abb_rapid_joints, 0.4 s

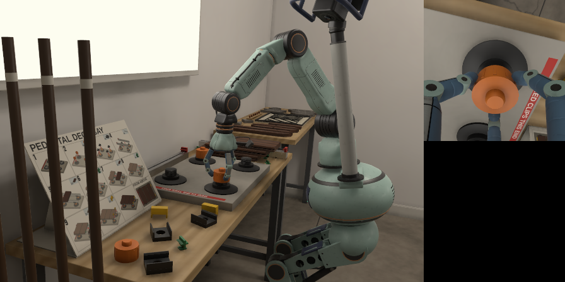R joints -50 24 101 -12 48 -13, 306 379 87, 0 0 -100, 33 94 0, 52, tips 0 -33 147, 30 17 146, -29 17 146. Torso joints 140. Base. Camera -94 1638 499, 32 -92 -22, -94 -34 5
MoveAbsJ [-50.2,24.4,100.6,-12.1,48.1,-12.8], vmax, fine, tool0;
g_MoveTo 51.7;
Set_thumb [0.0,-33.1,146.6];
Set_index [30.1,17.1,146.4];
Set_middle [-29.4,16.8,145.8];
Set_torso [140.4];
Set_base [0.0,0.0,0.0];

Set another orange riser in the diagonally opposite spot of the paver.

MoveAbsJ [-50.0,24.7,100.6,-11.8,47.6,39.9], vmax, fine, tool0;
g_MoveTo 36.9;
Set_thumb [0.0,-18.4,141.7];
Set_index [13.3,7.2,141.2];
Set_middle [-14.4,6.3,140.1];
Set_base [0.1,-0.1,0.0];
